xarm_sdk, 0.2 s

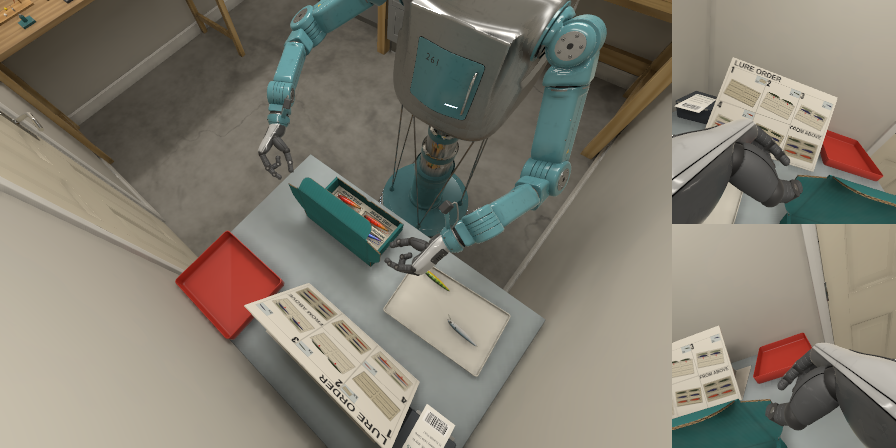R 594 -204 210, 25 81 -52, 92 -37 -14, 12, tips 15 27 124, 16 66 126, 6 43 74. L 593 191 211, 25 -82 -52, -92 -37 14, 14, tips 15 -27 124, 15 -68 126, 7 -44 74. Base. Camera 828 323 1005, -24 -34 -91, -66 74 -11
right.set_servo_cartesian([594.3, -203.7, 210.2, -165.5, -57.2, 55.7])
right.set_gripper_position(110)
right.move_thumb(15.1, 27.4, 124.5)
right.move_index(15.7, 66.4, 125.6)
right.move_middle(6.2, 43.4, 74.5)
left.set_servo_cartesian([592.8, 190.8, 210.6, 164.5, -57.7, -54.8])
left.set_gripper_position(124)
left.move_thumb(15.1, -26.8, 124.2)
left.move_index(15.3, -67.6, 126.0)
left.move_middle(6.6, -44.0, 73.7)
base.move(0.0, 0.0, 0.0)

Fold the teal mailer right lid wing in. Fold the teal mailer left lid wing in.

right.set_servo_cartesian([594.1, -203.8, 210.1, -165.5, -57.2, 55.5])
right.set_gripper_position(114)
right.move_thumb(15.3, 26.8, 124.5)
right.move_index(15.6, 66.6, 125.6)
right.move_middle(6.2, 43.3, 74.4)
left.set_servo_cartesian([592.9, 190.7, 209.7, 164.7, -57.7, -54.9])
left.set_gripper_position(127)
left.move_thumb(15.0, -26.2, 124.4)
left.move_index(16.0, -67.4, 125.6)
left.move_middle(6.5, -44.0, 73.2)
